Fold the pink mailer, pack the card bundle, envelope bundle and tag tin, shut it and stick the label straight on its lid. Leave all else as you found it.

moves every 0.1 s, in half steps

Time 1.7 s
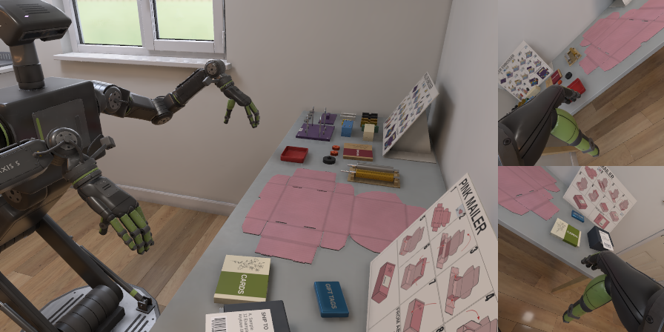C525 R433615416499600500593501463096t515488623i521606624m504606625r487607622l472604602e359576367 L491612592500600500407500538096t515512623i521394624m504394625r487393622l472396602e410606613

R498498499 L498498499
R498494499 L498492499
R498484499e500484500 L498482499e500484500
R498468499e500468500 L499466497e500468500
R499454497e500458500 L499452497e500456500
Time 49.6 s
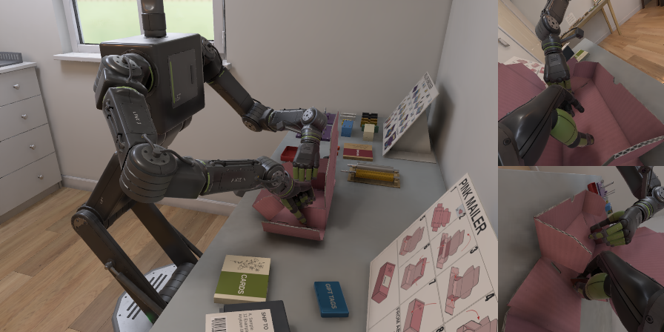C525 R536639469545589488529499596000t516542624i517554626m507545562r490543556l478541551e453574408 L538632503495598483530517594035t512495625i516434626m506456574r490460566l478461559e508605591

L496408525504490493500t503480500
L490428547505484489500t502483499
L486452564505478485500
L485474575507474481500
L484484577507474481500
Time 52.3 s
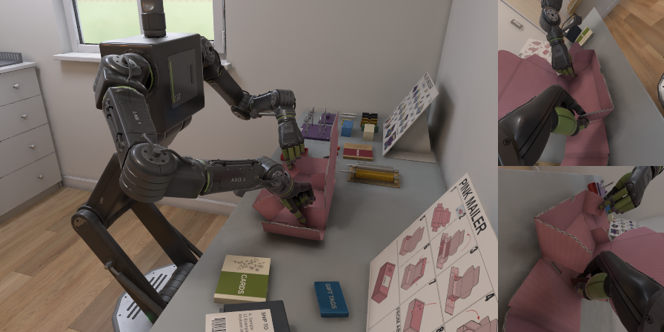C525 R536639469545589487529499596000t515542624i517554626m507545562r490543556l478541551e453574408 L533626527520598494503506600000t515462625i516447626m506456574r490460566l478461559e495603618

hold
L511504492497500505500t501494498i501507498
L523508485496502513500t502488496i502512496m500500497r500500497l501500498
L531514482493502519500t502483493i503517493
L534520486492502521500m500500497r500500497l501500497
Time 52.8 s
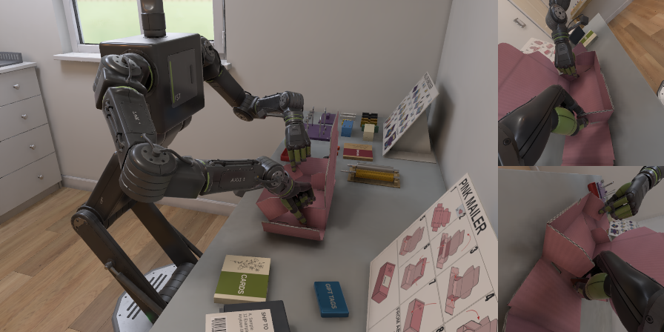C525 R536639469545589488529499596000t515542624i517554626m507545562r490543556l478541551e453574408 L538628525510599489503510599000t514461624i517449626m506456571r490460564l479461558e498603615

L533524487492500521500m500500497r500500497
L531526491493500519500m500500497l500500498
L529530492493500519500m500500497r500500497l500500498
L529532492493500519500
L521530495494500513500t504485495m500500497r500500497l500499498
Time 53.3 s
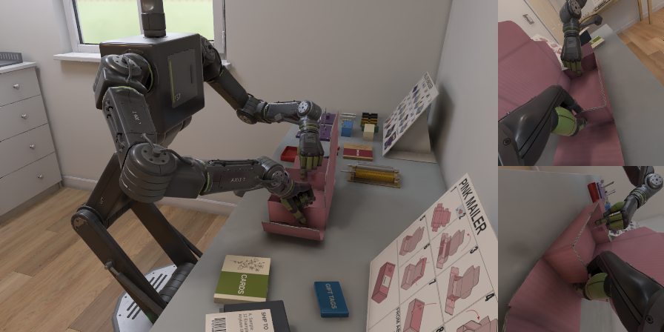C525 R536639469545589487529499596000t515542624i517554626m507545562r490543556l478541551e453574408 L544634522493598482501518598000t514461624i517449626m506456567r491460560l479461554e501604608

L511528496497498505500
L504526500m500500497r499499498l500499498
L500528500
L500534500
L500538500t505485495m500499498r500499499l500499499
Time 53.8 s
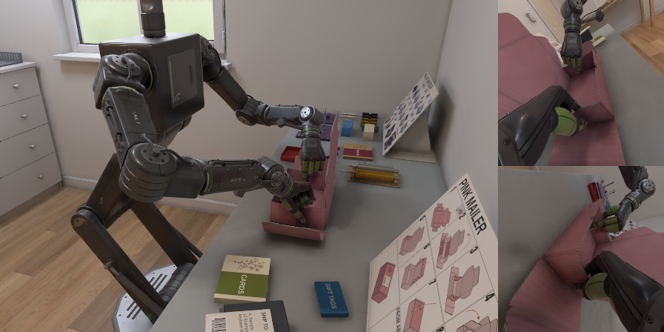C525 R536639469545589487529499596000t515542624i517554626m507545563r490543556l478541551e453574408 L545638522492598481500519598000t513460624i517449625m506456564r490459557l478459552e501605607

L500534500
Lt504485494r500499499l500499499
hold
hold
hold
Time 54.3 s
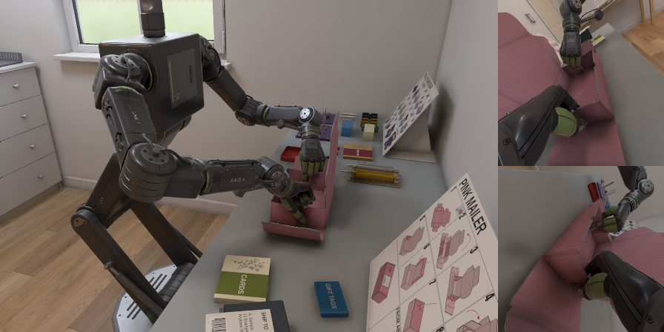C525 R536639469545589487529499596000t515542624i517554626m507545563r490543556l478541551e453574408 L545638521493598480500520598000t513461623i517449625m506455562r490458556l478458551e500605607

R501516494t502516494i502483493 L499528502
R501510494t500505498i500495498 L498530504
R503506495t500499500i500501500
R502502496t500497500i500503500
R504498497t500494500i500505500
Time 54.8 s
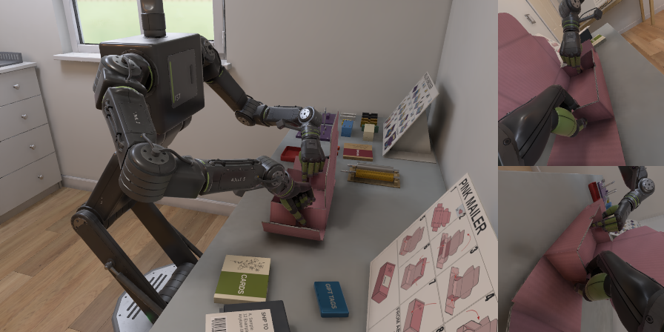C525 R535639468543589487529500596000t515540624i517557626m507545563r490543556l478541551e453574408 L545638521494598480501520598000t513461623i517449625m506455562r490458556l478458551e500606607

R500494500501500503500t501485500i499513499m500498504r500499502l500499504
R478480509504502511500t500487500i498510500m500499507r500498506l500499503
R456468516507502521500r500499504l501498506
R458474521506500523500t500498500i499501500m500500506r500498506l501499504
R472488524505500521500m500500505l500500503
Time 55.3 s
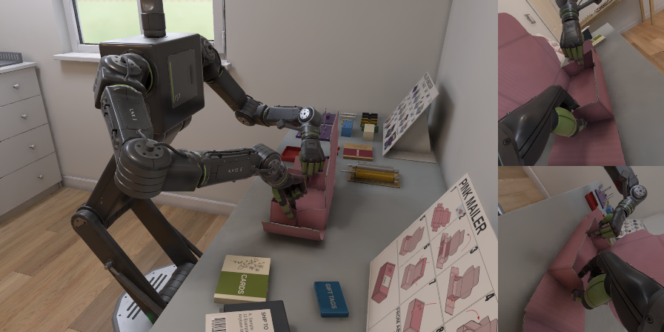C525 R527634472531595490529500596014t515526624i515568626m507543571r490541563l479539557e452571406 L545638521494598480501520598000t513460623i517449625m506455562r490458556l478458551e500606607

R490496524505500516500m500500502r500498503l500500502
R504496520506500514500m500501502r500500502
R506482510504500513500t500501500r500500502
R504464502504500511500l501500501e511476496
R501438498504500506500t501505499
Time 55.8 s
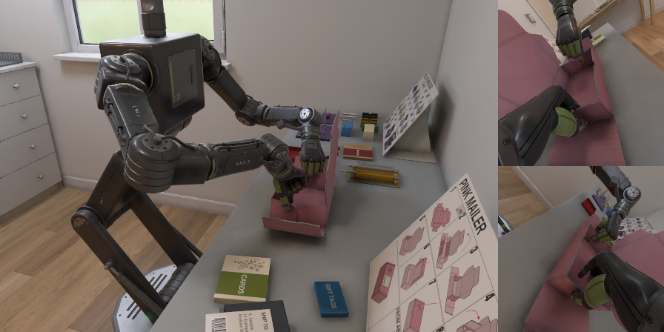C525 R526629475520598494530500596018t515523625i515568625m507544574r490540566l479539559e456569407 L545639522494598480500520598000t513460623i517449625m506455562r490458556l478458551e500606607

R496418494505500503500t501505499
R496410491505498503500t500505499
R496416491t500501500
R497448496502500501500t500499500
R500482500
